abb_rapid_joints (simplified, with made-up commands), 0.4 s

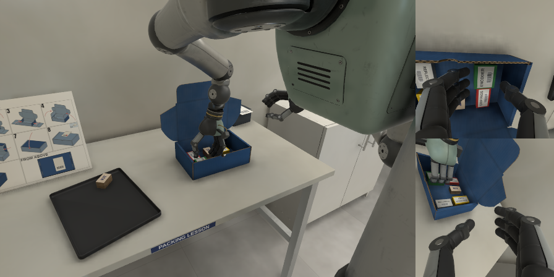R joints -9 0 34 116 -78 -29 67, 504 -227 205, 73 51 -47, 67 -40 62, 37, tips 0 -28 145, 23 26 147, 0 26 147, -23 27 146. L joints 77 0 -115 66 -72 -7 69, 517 49 69, 1 21 -98, 2 98 21, 55, tips 0 38 145, 23 -35 147, 0 -36 147, -23 -36 147. Torso joints 867. Base. Camera -190 439 577, 76 -43 -48, -48 -88 2
T_ROB_R: MoveAbsJ [-8.8,0.0,33.7,116.2,-77.8,-28.5,67.3], v10, fine, tool0;
T_ROB_R: g_MoveTo 36.6;
T_ROB_R: Set_thumb [0.0,-27.8,144.9];
T_ROB_R: Set_index [23.0,26.4,146.8];
T_ROB_R: Set_middle [0.0,26.5,146.6];
T_ROB_R: Set_ring [-23.0,26.7,146.3];
T_ROB_L: MoveAbsJ [76.8,0.3,-115.4,66.4,-72.5,-7.4,68.5], v10, fine, tool0;
T_ROB_L: g_MoveTo 55.4;
T_ROB_L: Set_thumb [0.0,37.6,145.0];
T_ROB_L: Set_index [23.0,-35.4,146.7];
T_ROB_L: Set_middle [0.0,-35.6,146.8];
T_ROB_L: Set_ring [-23.0,-35.6,146.8];
Set_torso [866.6];
Set_base [0.0,0.0,0.0];

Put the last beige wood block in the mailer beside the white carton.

T_ROB_R: MoveAbsJ [-8.8,-0.1,33.6,116.3,-77.7,-28.7,67.2], v10, fine, tool0;
T_ROB_R: Set_thumb [0.0,-28.0,144.9];
T_ROB_R: Set_index [23.0,26.9,146.8];
T_ROB_R: Set_middle [0.0,26.3,146.6];
T_ROB_R: Set_ring [-23.0,27.0,146.4];
T_ROB_L: MoveAbsJ [86.0,11.4,-117.6,85.2,-70.7,-5.2,66.9], v200, fine, tool0;
T_ROB_L: g_MoveTo 50.0;
T_ROB_L: Set_thumb [0.0,34.4,145.0];
T_ROB_L: Set_index [23.0,-32.3,146.7];
T_ROB_L: Set_middle [0.0,-33.2,146.8];
T_ROB_L: Set_ring [-23.0,-33.3,146.8];
Set_base [0.2,0.2,0.0];
